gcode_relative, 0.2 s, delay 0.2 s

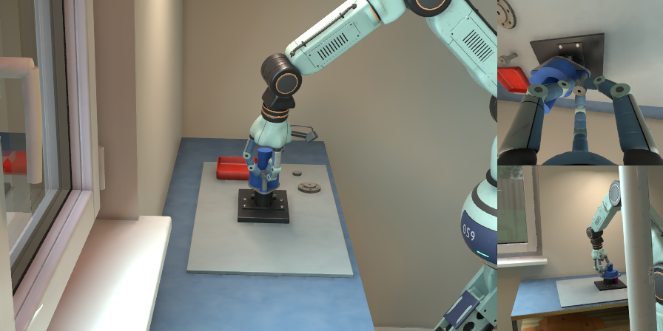R 517 -180 123, 2 -26 -97, 84 53 -13, 17, tips 0 -17 146, 16 7 146, -13 8 146. Base. Camera 1174 1484 781, -33 -88 -34, -94 34 3

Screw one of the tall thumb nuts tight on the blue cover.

G91 G1 X0.0 Y0.0 Z0.0 A0.1 B0.1 C-24.0 S1.0
M100 (thumb) 0.0 1.3 -0.7
M100 (index) -2.5 1.3 -0.4
M100 (middle) -0.1 -2.3 -0.6
